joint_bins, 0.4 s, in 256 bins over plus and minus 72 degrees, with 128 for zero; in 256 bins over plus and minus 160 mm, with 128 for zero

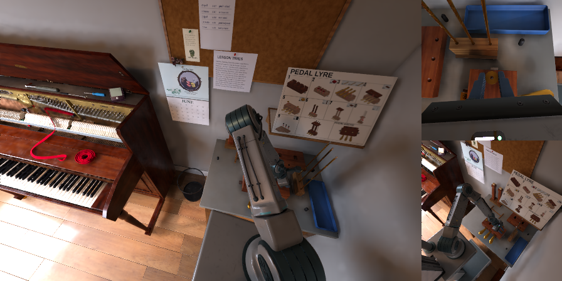R joints -33 67 -38 121 49 0 -135, 477 -139 111, 11 -56 -82, -98 -19 0, 24. Torso joints 593. Base. Camera -2 172 920, 62 18 -76, 28 -96 0

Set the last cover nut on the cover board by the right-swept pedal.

129 129 129 127 128 127 129 0 128 128 128 128
